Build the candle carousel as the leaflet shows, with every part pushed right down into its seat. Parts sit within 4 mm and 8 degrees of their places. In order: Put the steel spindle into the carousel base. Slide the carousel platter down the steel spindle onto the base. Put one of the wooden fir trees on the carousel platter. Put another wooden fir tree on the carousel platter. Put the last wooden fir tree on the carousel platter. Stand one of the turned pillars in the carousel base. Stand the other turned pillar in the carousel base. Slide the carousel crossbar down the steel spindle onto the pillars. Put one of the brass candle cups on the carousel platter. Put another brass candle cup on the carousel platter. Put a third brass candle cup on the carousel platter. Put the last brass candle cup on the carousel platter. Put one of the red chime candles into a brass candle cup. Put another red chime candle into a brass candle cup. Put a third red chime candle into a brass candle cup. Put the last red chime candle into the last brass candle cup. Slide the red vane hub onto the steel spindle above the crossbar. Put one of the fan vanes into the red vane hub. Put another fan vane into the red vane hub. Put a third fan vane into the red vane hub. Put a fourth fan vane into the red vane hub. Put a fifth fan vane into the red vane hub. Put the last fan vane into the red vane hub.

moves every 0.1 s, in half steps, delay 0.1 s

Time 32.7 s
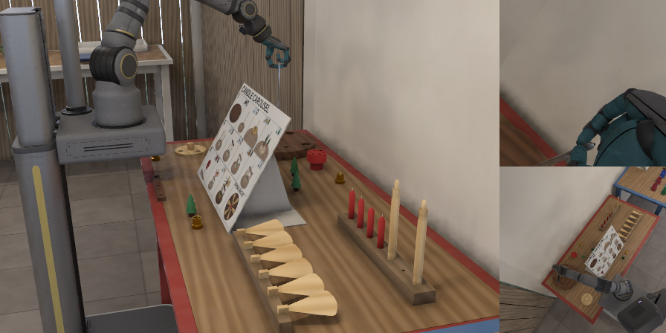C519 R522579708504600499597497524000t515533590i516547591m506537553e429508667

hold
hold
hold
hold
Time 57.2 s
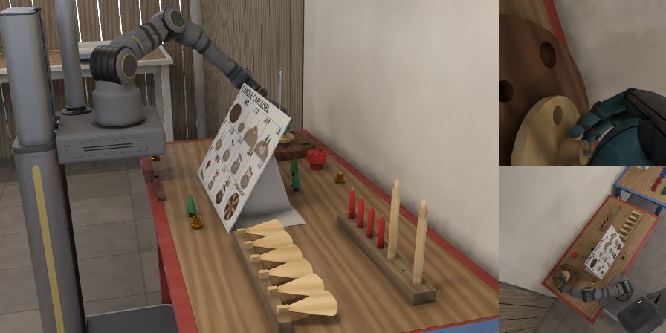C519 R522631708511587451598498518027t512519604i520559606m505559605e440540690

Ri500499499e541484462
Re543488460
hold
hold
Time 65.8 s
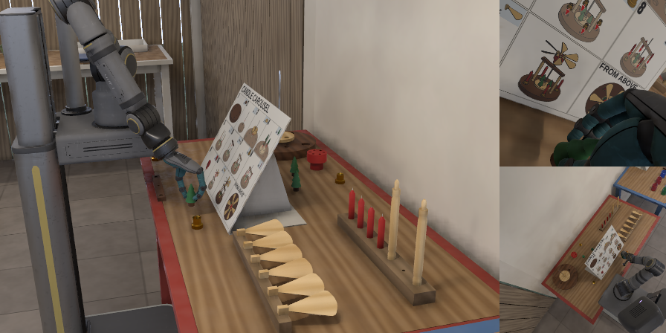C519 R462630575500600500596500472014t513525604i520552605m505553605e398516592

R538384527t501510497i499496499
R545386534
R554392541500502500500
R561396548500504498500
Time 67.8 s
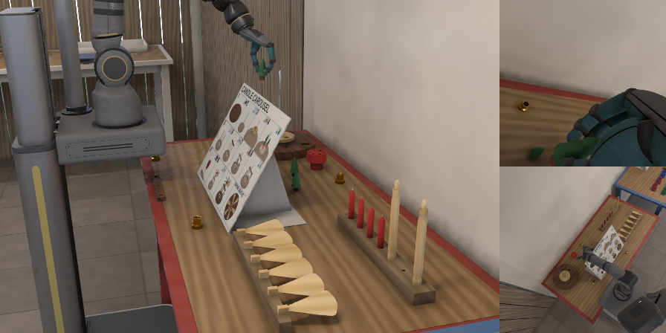C519 R509569646500600500584500445014t513526604i520552605m505553605e415497640

R517554615500514498500
R515558613500514500500e566522554
R513564609502512500500
R510570606502512500500
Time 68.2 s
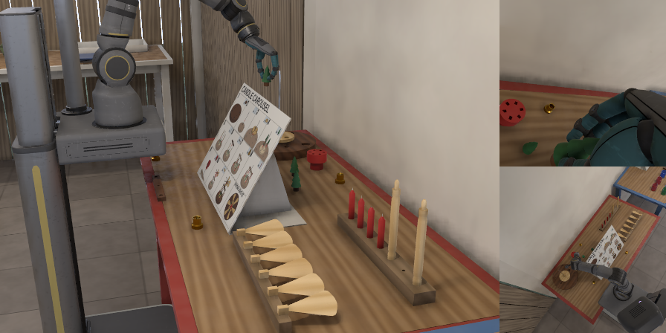C519 R512579668500600500578500438014t513526604i520552605m505553605e428501649

R510576602502512498500
R507580598500512498500
R506586592500510500500
R506592586500510500500t500509498
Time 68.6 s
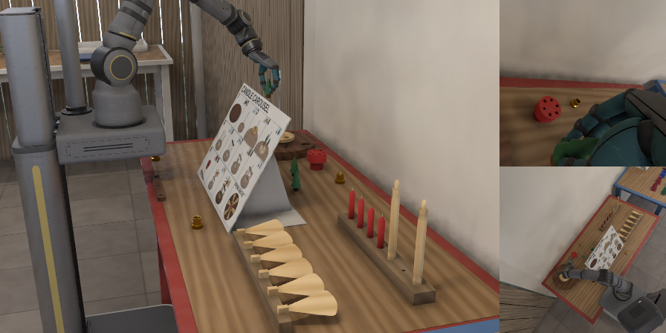C519 R513593687500600500573500432014t513526604i520552605m505553605e439510662

R506600578502508500500
R505604568502506500500
R503604552
R501598536
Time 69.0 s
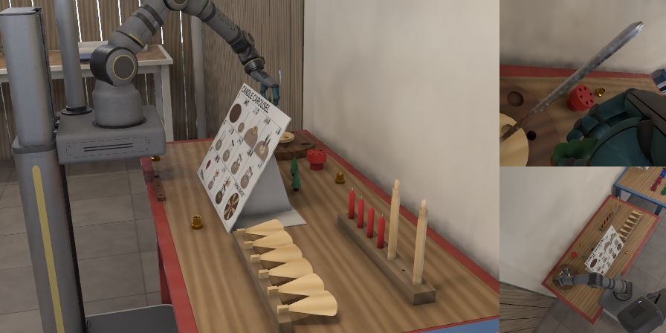C519 R514609700500600500570500428014t513525604i520552605m505552605e445520671

R501576520
R501552508
R500526502
R500510498
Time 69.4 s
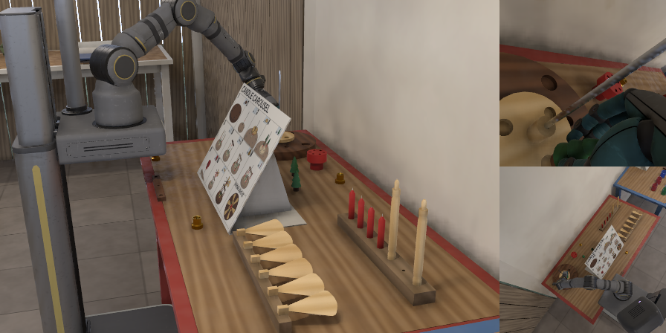C519 R514625705500600500569500428014t513525604i520552605m505552605e449531678

R500500498500500498500
hold
hold
hold
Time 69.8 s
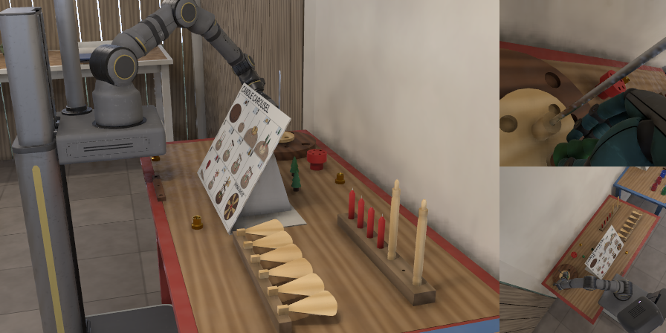C519 R514625705501600500570500428014t513525604i520552605m505552605e449531678

R502500498498500498500
R502500500494500497500
R500502500494500497500
R500504500496500497500
R500506498498500498500
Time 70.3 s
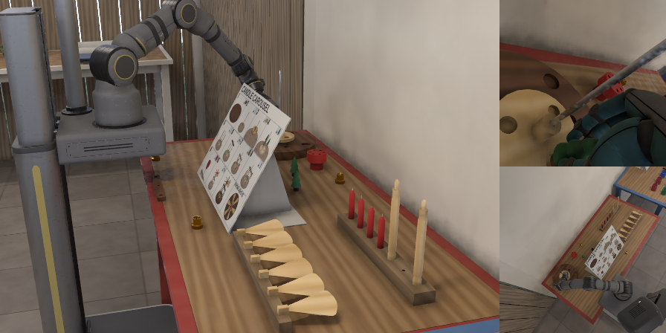C519 R514626705502600497569496428014t513525604i520552605m505552605e448533679

R500508498
R500508498
R500508500
R500508500
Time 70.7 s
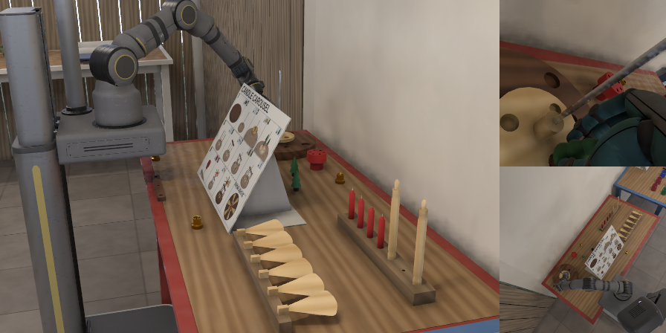C519 R514627705503600496569495428014t513525604i520552605m505552605e449534680

R500506500
hold
R502500498
hold
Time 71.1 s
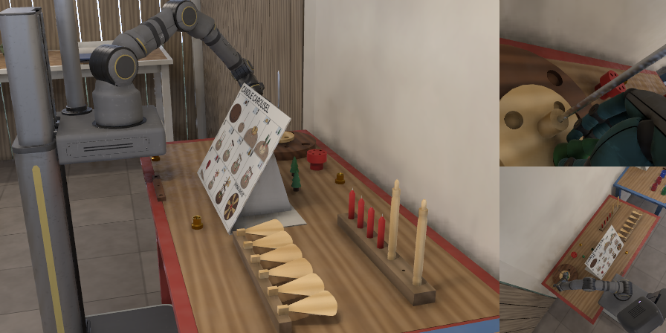C519 R514628705503600496569495428014t513525604i520552605m505552605e449534680

hold
hold
hold
Rt500505499i500499500m500496499
Rt501500500i500500501m500499500
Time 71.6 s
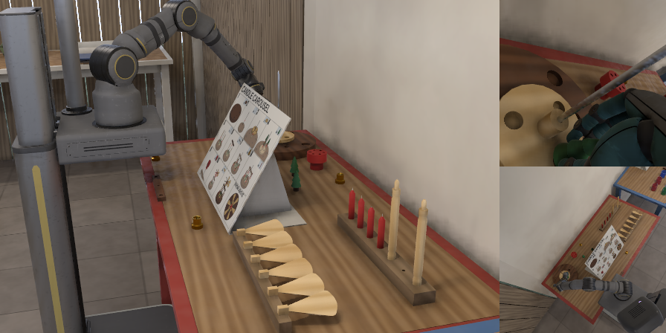C519 R514628705503600496569495428014t513525604i520552605m505552605e449534680

R500498498t500499500i500501500m500501500
Rt500498500i500502500m500502500
Rt500498500m500503500
Rt500497500i500503500m500503500
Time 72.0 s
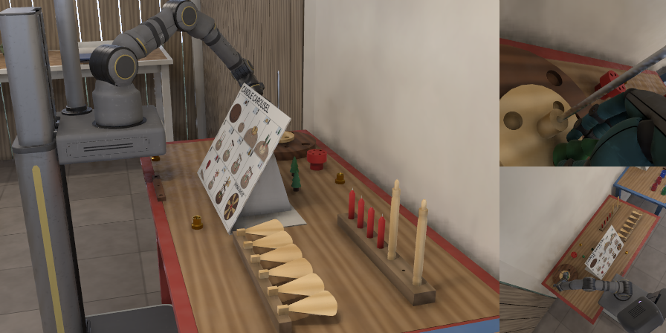C519 R514628705503600496569495428018t513523605i520553605m505554606e449534680

Ri500504500m500504500
hold
Ri500503500
hold
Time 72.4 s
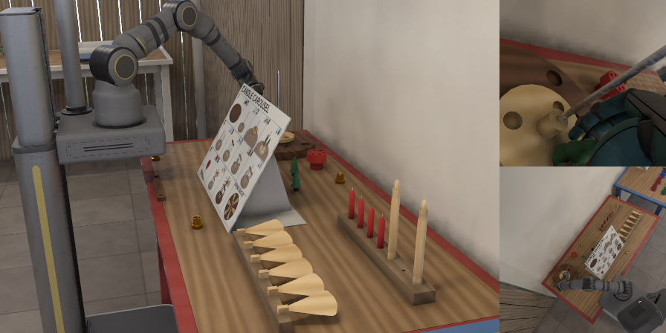C519 R514628705503600496569495428024t513521605i520557605m505558606e449534680

hold
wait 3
R500488500t500495500i500505500m501505500
R500474498t500494500i500506500m501506500
R500454498
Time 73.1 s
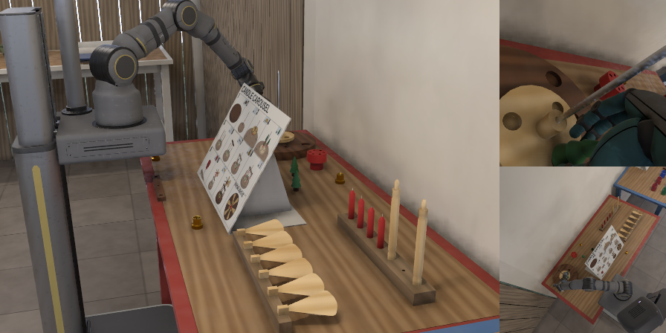C519 R514626705503600496569495428031t513517605i520562605m505562606e448533680

R500440498
R502436498
R501442494
R503452477
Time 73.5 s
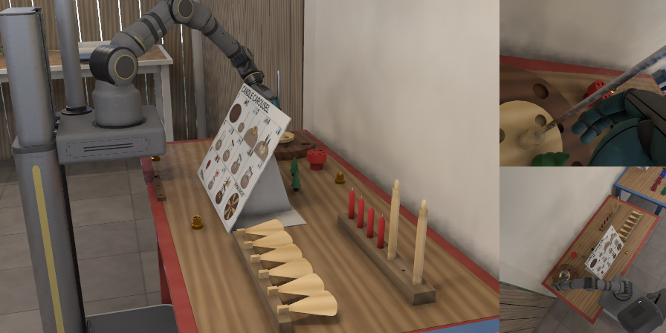C519 R514616705503600496570495428036t513515605i520564605m506564606e446527677

R505458459
R507456432
R508450412500502502500e489446447
R510446396499508504500e490450441
